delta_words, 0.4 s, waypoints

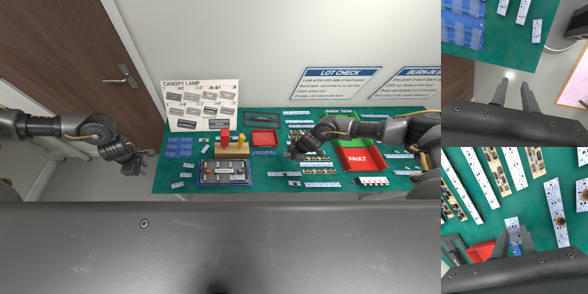R 376 721 348, 3 98 17, -14 18 -97, 24. L -350 640 235, 0 100 1, 1 1 -100, 28. Base. Camera 782, 0 88 48, 100 0 0

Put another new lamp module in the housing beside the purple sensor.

R left 142 up 18 near 34 tipnear 5 ccw 4 tipleft 1 close 6 L right 0 B500500500
